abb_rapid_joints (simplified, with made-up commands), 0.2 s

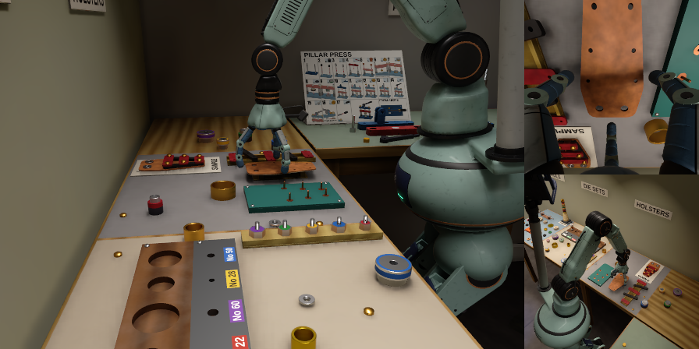R joints -5 26 120 -1 26 -69, 398 36 44, 0 0 -100, 26 97 0, 117, tips 0 -67 147, 58 33 147, -58 33 147. Torso joints 272. Base. Camera 271 1074 379, 13 -93 -33, -99 -13 0
MoveAbsJ [-4.8,25.6,120.0,-1.1,26.3,-69.3], v10, fine, tool0;
g_MoveTo 117.4;
Set_thumb [0.0,-67.1,146.7];
Set_index [57.7,33.1,146.6];
Set_middle [-57.7,33.1,147.1];
Set_torso [272.1];
Set_base [0.0,0.0,0.0];

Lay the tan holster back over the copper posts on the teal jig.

MoveAbsJ [-5.1,26.7,120.3,-2.2,24.6,-68.2], v50, fine, tool0;
g_MoveTo 118.0;
Set_thumb [0.0,-67.2,146.7];
Set_index [58.1,33.2,146.8];
Set_middle [-58.1,33.2,147.0];
Set_base [0.0,0.1,0.0];
